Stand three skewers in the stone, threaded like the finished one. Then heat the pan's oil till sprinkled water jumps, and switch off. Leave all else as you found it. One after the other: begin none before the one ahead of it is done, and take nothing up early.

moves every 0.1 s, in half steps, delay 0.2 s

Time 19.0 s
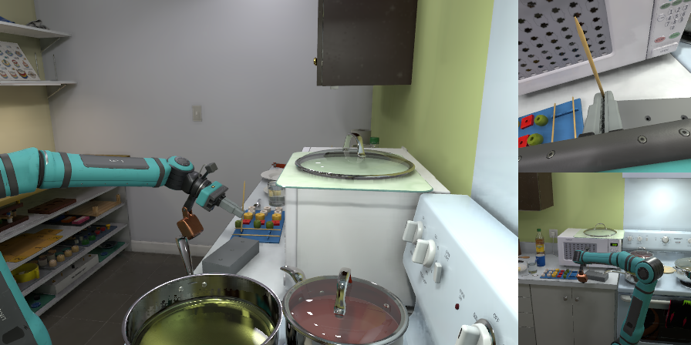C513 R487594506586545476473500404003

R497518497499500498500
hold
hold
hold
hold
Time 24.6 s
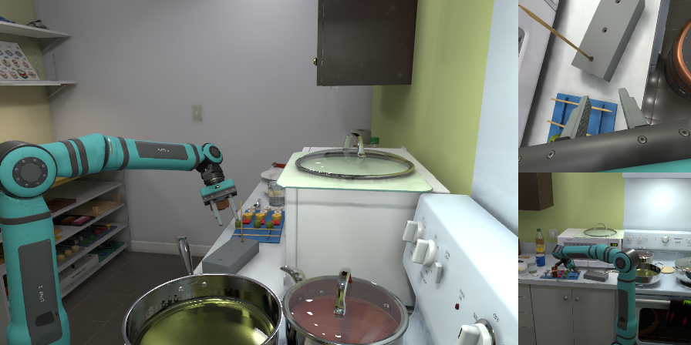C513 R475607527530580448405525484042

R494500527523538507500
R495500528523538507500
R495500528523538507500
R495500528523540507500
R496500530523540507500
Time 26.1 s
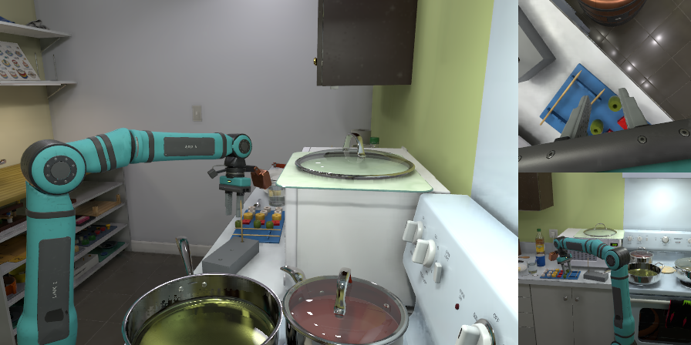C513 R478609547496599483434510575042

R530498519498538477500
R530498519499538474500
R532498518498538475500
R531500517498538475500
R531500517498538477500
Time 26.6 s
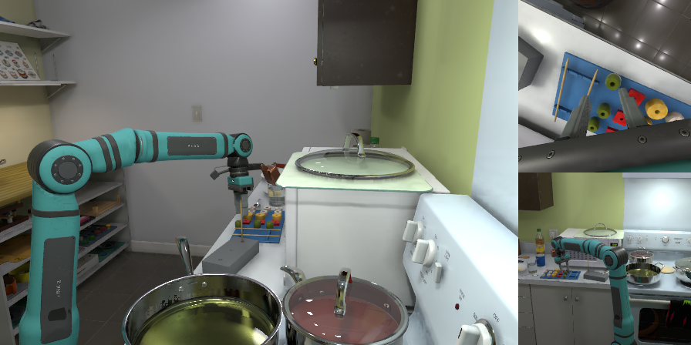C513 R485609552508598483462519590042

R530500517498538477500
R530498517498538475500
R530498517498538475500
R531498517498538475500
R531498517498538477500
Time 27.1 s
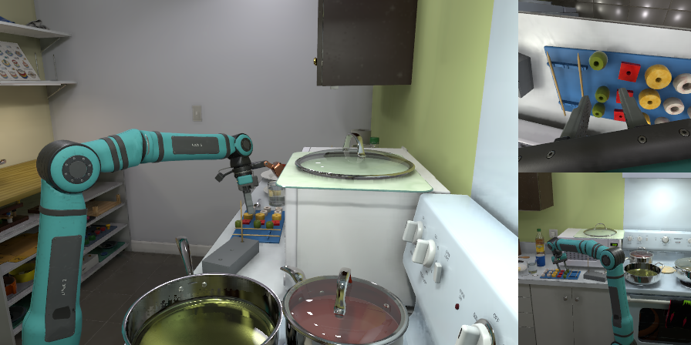C513 R493610556520595477495525597042

R529496516498538477500
R529498516498540477500
R529498516498540477500
R529498516498538477500
R529496516498538475500
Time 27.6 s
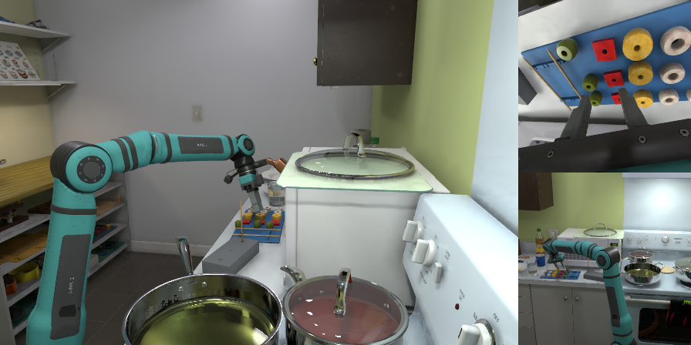C513 R499610560528591469525524594042

R529496516498538475500
R529498516498538475500
R529498516498538477500
R526498515497538477500
R527496516498538477500
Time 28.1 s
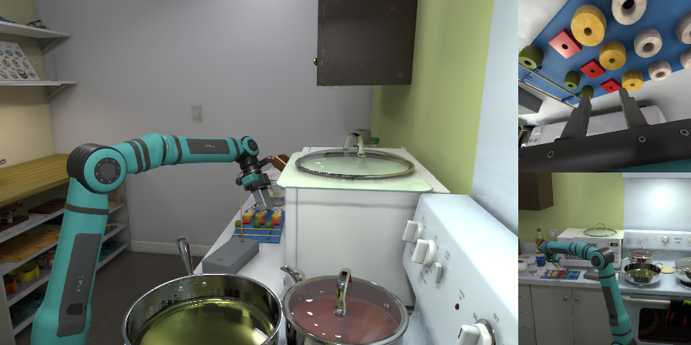C513 R507610564534584457559516579042

R527498516498538477500
R526496515498536477500
R523498512497534479500
R515498509498526486500
R509498505498518490500
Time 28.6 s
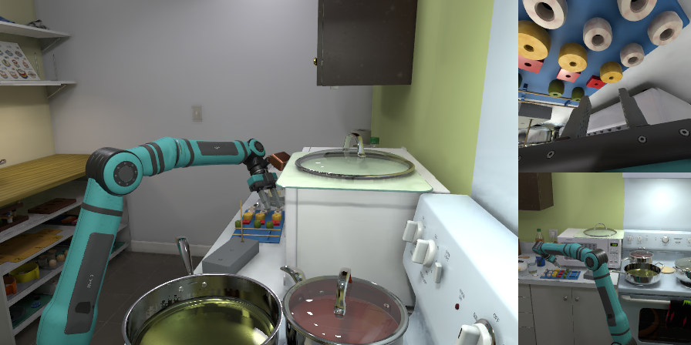C513 R513610568534577446581504558042

R503496501
hold
hold
hold
hold
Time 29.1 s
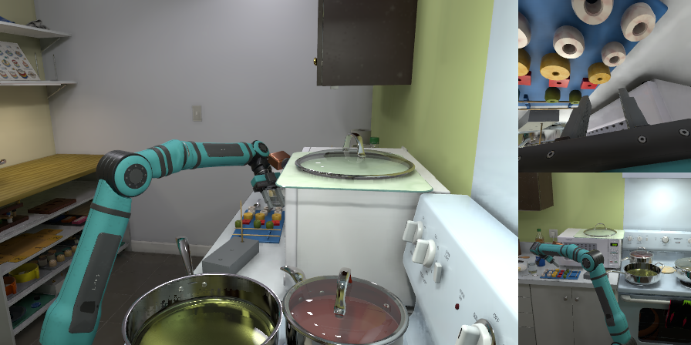C513 R515610569533574442587500549042

R499496498
R498496496
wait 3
R497508499
R497522499
R497536497
R497542497
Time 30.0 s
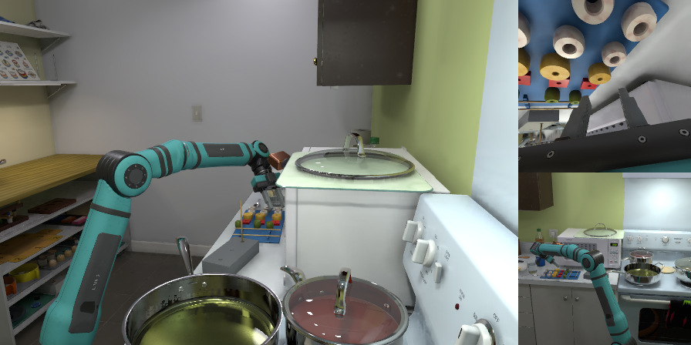C513 R515612569533574442587500549042

R497538497
R497528499
R497514499
hold
hold
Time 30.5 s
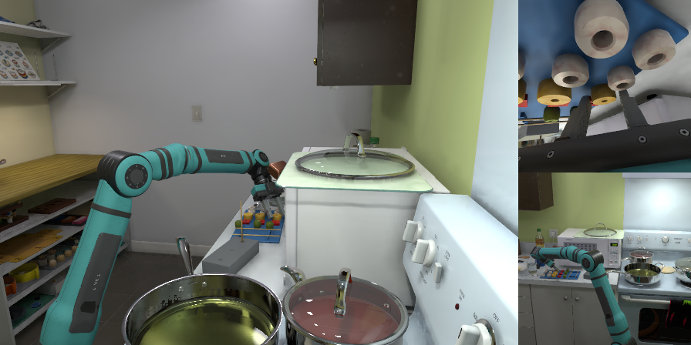C513 R515620569533574441587500549042

hold
R497496499502500499489
hold
hold
hold
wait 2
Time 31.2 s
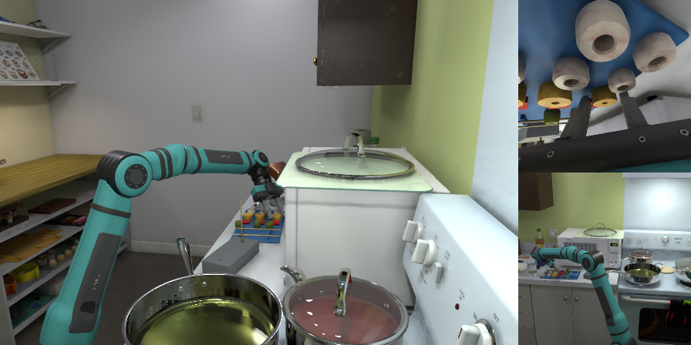C513 R515620569533574442587500549034

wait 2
R498484496
R498468496
R495444489500498500500
R491428480500494500500
R479422452500484500500
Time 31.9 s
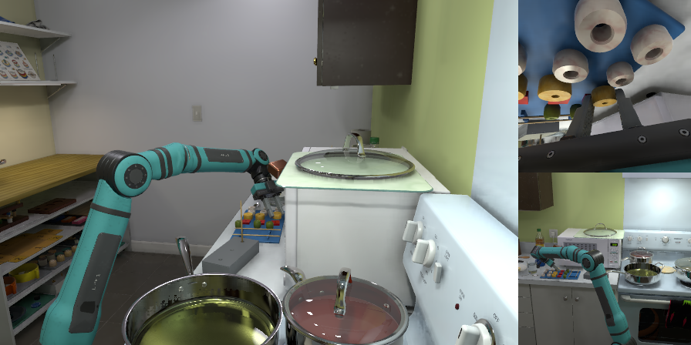C513 R515615569533574442587500549033

R468422429500474500500
R459426407500468500500
R458430400499464498500
R457432399499464498500
R455434399500462500500
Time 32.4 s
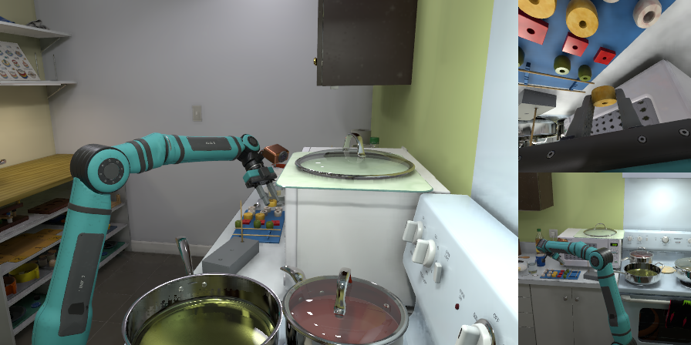C513 R509599554543574449576500565033

R455432399500464500500
R455432399502464499500
R455432399502464499500
R454432400502464499500
R454436402500466500500
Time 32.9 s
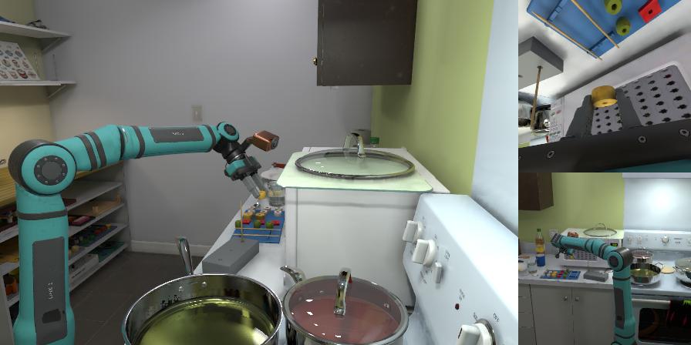C513 R499585531556574464555500584033

R456444406499470498500
R459462413499478498500
R463480422500486500500
R471494440500494500500
R481500456
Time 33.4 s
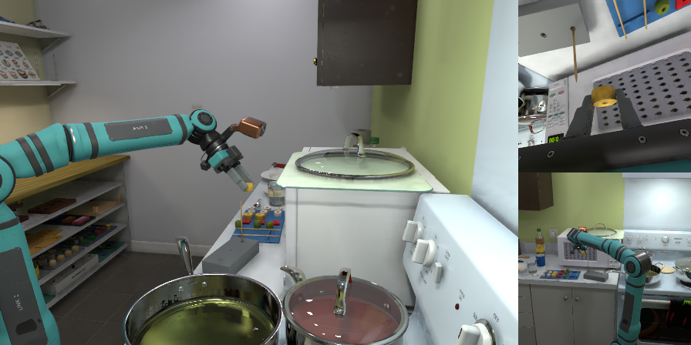C513 R490575511563574476536500593033

R488500477
hold
R497498497
hold
hold
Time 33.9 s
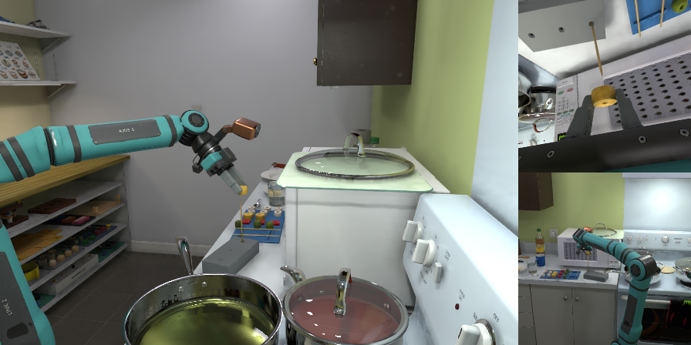C513 R488575506563574477535500594033

R496508502
R493518505
R493526505
R495526502
R496526502
R497528499
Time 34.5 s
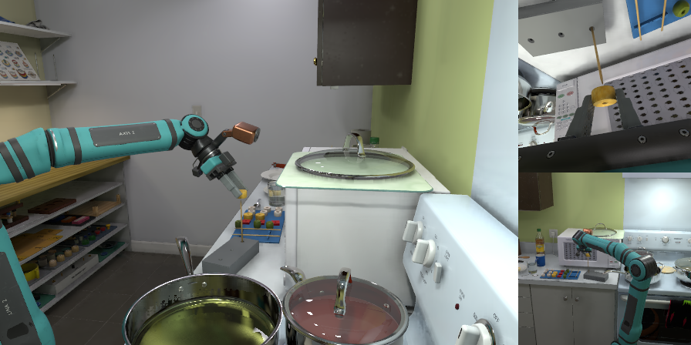C513 R487579506563574477535500594033

R497540499
R499554498
R499570498
R501556497
hold
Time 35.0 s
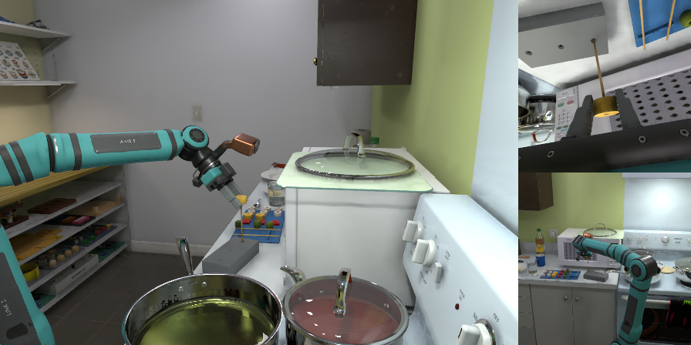C513 R487589506563574477535500594032

hold
hold
R497498499500500500511
hold
hold
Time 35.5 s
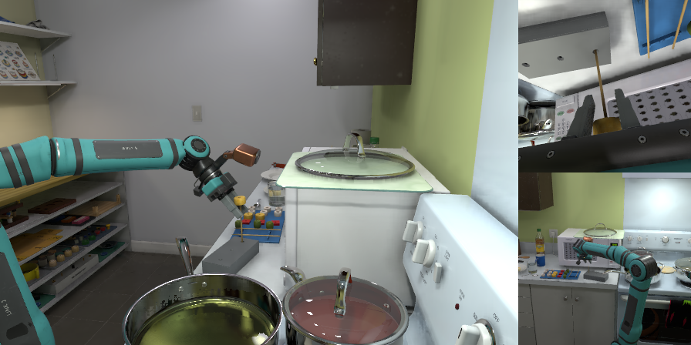C513 R488593506563574477535500594042

hold
R497494499
R497484499
R497470499
R499450498
R499438498
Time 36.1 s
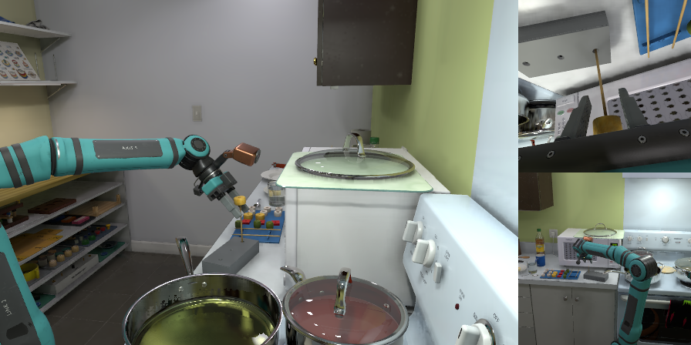C513 R488592506563574476535500594042

R499436498503504503500
R497450499507508506500
R497470497513516514500
R497488497515522520500
R495498498519528524500
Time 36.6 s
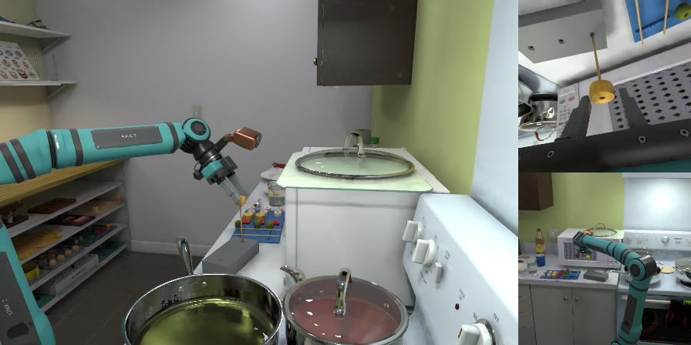C513 R488580506559577477539498592042

R496502500519530524500
R495502498521530523500
R495502498521528523500
R495502498522528525500
R496500500520528526500
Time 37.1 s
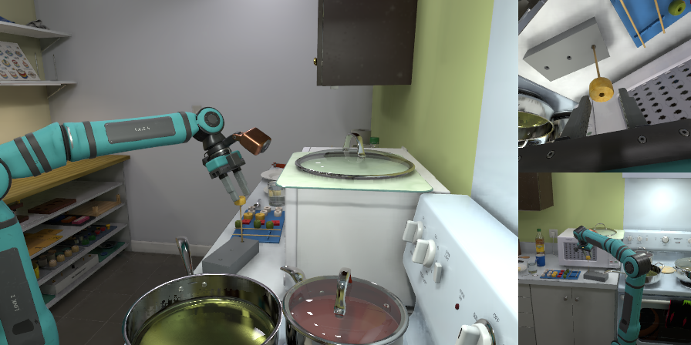C513 R487581506538590479559493580042

R496500500520530526500
R495500502520528526500
R494498501521528523500
R494498501521528523500
R496498500519528522500
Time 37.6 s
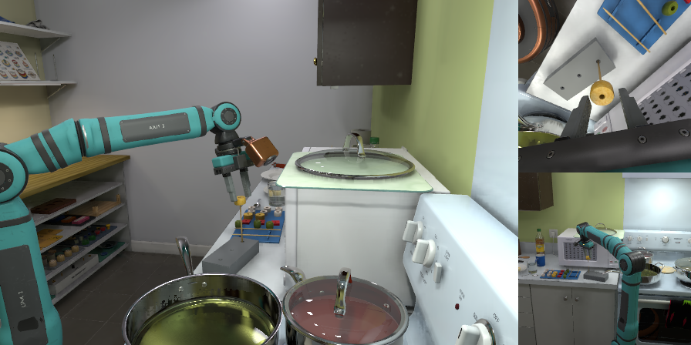C513 R486581506516598489577495564042

R496498500516524521500
R498498501512516517500
R498498501509510511500
hold
hold
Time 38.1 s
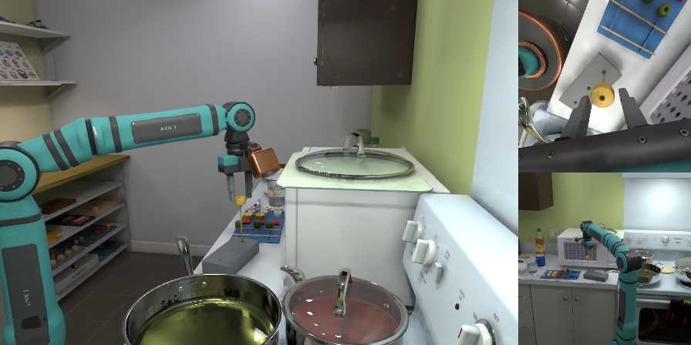C513 R486581506500600499586500550042

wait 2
R497496499
R495490498
R495484498
R493478499
R495480498
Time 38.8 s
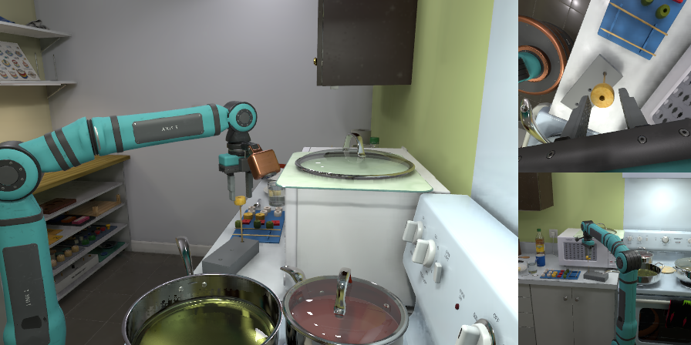C513 R486581506500600500587500550042

R496484500
hold
hold
hold
R497498499500500500470
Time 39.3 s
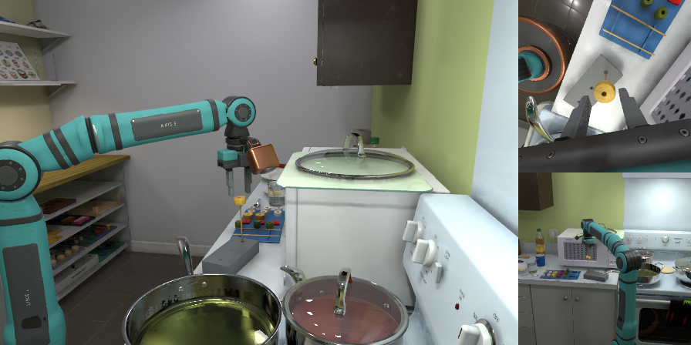C513 R485578507500600500587500550042

hold
hold
hold
hold
R499504498
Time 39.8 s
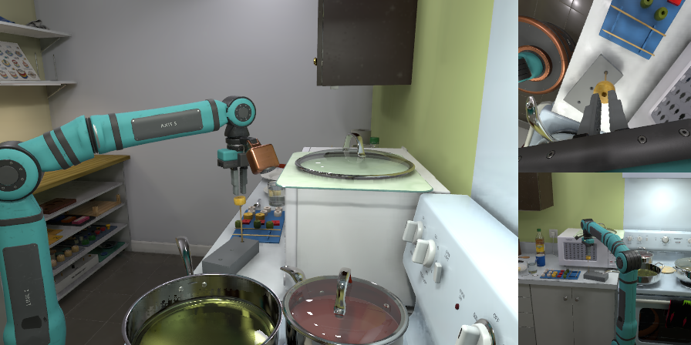C513 R485578507500600500587500550012

R499512498
R499520498
R497524497
R497530497
R497538499
R502552499
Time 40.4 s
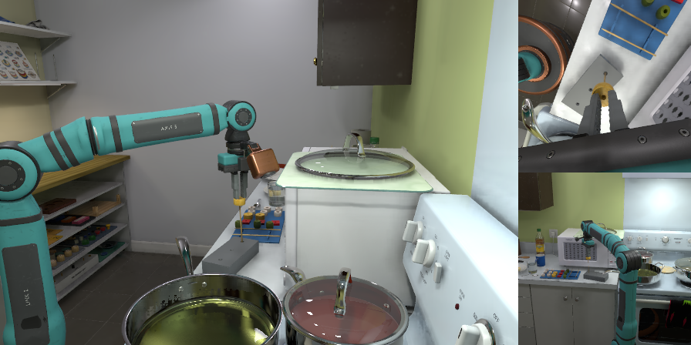C513 R485581506500600500587500550012

R502560499
R501564497
R501564497
R501564497
R501562497
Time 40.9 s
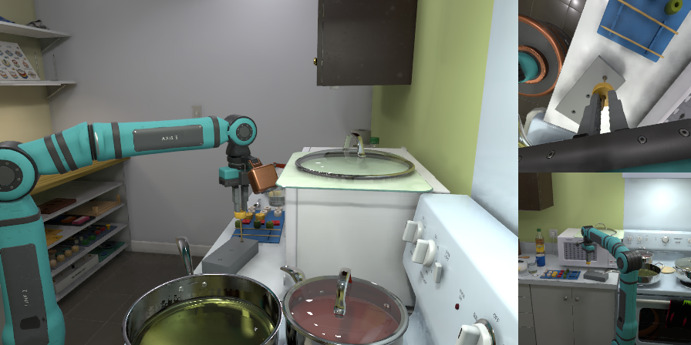C513 R486593506500600500587500550012

R499550498
R499536498
R497522499
hold
hold
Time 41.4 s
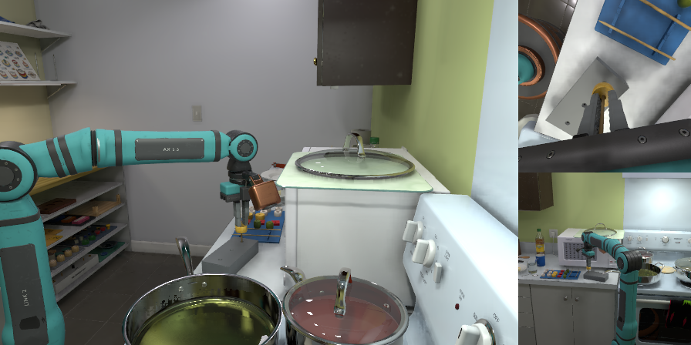C513 R486602506500600500587500550012

hold
R500492500
R500480500499500498500
R499470498496496495500
R497468497491490491500
R498478496486482484500
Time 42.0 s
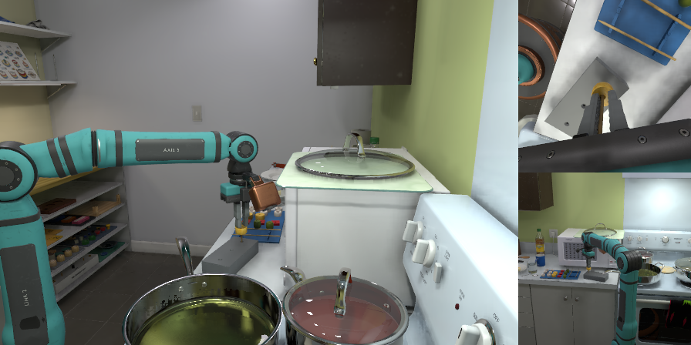C513 R486601506500600500587500550012

R501488497484476479500
R502494495481472476500
R500494496480470474500
R500494496478470475500
R501494497478470475500
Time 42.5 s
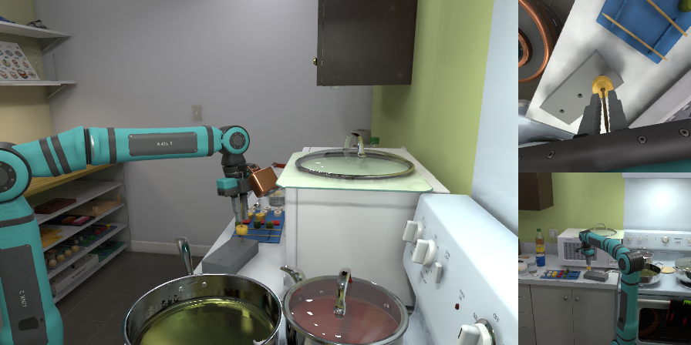C513 R487597505515598489577495563012

R501496497478472475500
R501494497480472474500
R501494497480472474500
R502492499480470474500
R502492499480470474500
